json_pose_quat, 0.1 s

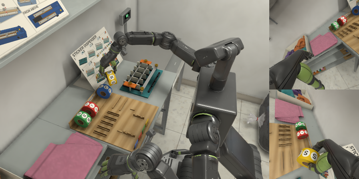R 599 -128 991, -9 -5 -99, 76 64 -10, 40, tips 15 20 124, 23 75 126, 7 75 125, -10 42 56, -22 42 51. L 311 439 1019, -1 0 -100, -100 0 1, 96, tips 15 12 123, 21 -106 124, 4 -106 125, -13 -107 122, -28 -104 102. Base. Camera 147 783 1792, 23 -70 -68, -95 -31 0
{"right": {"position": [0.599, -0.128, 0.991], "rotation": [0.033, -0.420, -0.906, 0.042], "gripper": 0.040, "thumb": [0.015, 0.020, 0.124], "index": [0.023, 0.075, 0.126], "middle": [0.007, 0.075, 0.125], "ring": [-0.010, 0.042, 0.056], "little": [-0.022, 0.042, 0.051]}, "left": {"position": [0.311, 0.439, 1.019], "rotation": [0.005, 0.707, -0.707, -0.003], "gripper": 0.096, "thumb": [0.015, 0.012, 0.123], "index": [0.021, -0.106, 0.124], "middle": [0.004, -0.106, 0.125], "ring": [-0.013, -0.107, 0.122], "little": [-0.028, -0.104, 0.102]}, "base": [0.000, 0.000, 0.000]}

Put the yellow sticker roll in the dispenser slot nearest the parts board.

{"right": {"position": [0.579, -0.157, 0.986], "rotation": [0.030, -0.352, -0.935, 0.034], "gripper": 0.025, "thumb": [0.016, 0.038, 0.120], "index": [0.022, 0.066, 0.124], "middle": [0.006, 0.065, 0.123], "little": [-0.021, 0.042, 0.051]}, "left": {"position": [0.311, 0.440, 1.019]}}
